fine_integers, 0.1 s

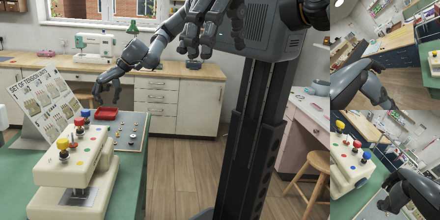R 456 -312 236, 3 -1 -100, 93 -37 3, 34, tips 17 21 124, 26 72 124, 6 72 125, -13 40 66. L 548 258 542, 0 0 -100, -100 0 0, 96, tips 17 13 122, 29 -106 123, 6 -107 125, -18 -107 121. Camera 858 515 597, -59 -70 -40, -78 62 6
45636,-31168,23556,25792,17477,307,3411,1716,2128,12364,2578,7160,12443,560,7217,12479,-1311,4020,6633,54814,25785,54167,-22205,22211,3,9600,1685,1262,12196,2906,-10596,12350,560,-10688,12460,-1799,-10704,12098

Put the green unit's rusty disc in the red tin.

49873,-29509,26539,25786,17463,323,3384,1704,2113,12361,2586,7154,12445,560,7237,12405,-1331,4019,6599,54861,25775,54111,-22199,22234,7,9600,1683,1262,12196,2906,-10596,12350,560,-10687,12460,-1799,-10704,12098
